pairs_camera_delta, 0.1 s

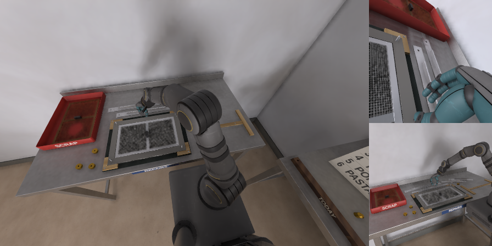R -236 -55 720, -2 59 80, -80 -49 35, 25, tips 13 21 104, 20 58 106, 5 58 105. Base. Head -12 54. Camera 629, 0 -58 -81

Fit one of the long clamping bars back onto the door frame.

position x=-10 y=-29 z=+32 rotation rx=+0.5 ry=+11.9 rz=+15.7 grip=+1 thumb thumb_x=+0 thumb_y=-1 thumb_z=+0 index index_x=+0 index_y=+0 index_z=+0 middle middle_x=+0 middle_y=+0 middle_z=+0 | base forward=+0 left=+0 turn_left=+0.0 | head pan=-0.1 tilt=+0.0
